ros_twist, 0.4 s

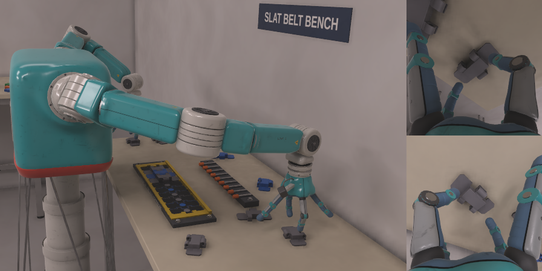R 531 -466 49, 0 0 -100, 21 98 0, 62, tips 0 -38 123, 94 0 111, 0 37 123, -94 0 111. L 317 427 38, 1 0 -100, 5 -100 0, 61, tips 0 37 123, 90 0 114, 0 -37 123, -96 0 108. Base. Camera -88 -1376 586, 35 89 -29, 93 -36 3

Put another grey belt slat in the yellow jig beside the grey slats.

right_twist: {linear: {x: 0.000, y: 0.000, z: 0.000}, angular: {x: 0.00, y: 0.00, z: 0.00}}
right_gripper: {position: 0.062}
right_thumb: {thumb_x: 0.000, thumb_y: 0.000, thumb_z: 0.000}
right_index: {index_x: 0.000, index_y: 0.000, index_z: 0.000}
right_middle: {middle_x: 0.000, middle_y: 0.000, middle_z: 0.000}
right_ring: {ring_x: 0.000, ring_y: 0.000, ring_z: 0.000}
left_twist: {linear: {x: -0.009, y: 0.000, z: -0.052}, angular: {x: 0.00, y: 0.00, z: 0.00}}
left_gripper: {position: 0.049}
left_thumb: {thumb_x: 0.000, thumb_y: -0.017, thumb_z: 0.000}
left_index: {index_x: 0.005, index_y: 0.000, index_z: -0.004}
left_middle: {middle_x: 0.000, middle_y: 0.017, middle_z: 0.000}
left_ring: {ring_x: 0.000, ring_y: 0.000, ring_z: 0.000}
cmd_vel: {linear: {x: 0.000, y: 0.000}, angular: {z: 0.000}}
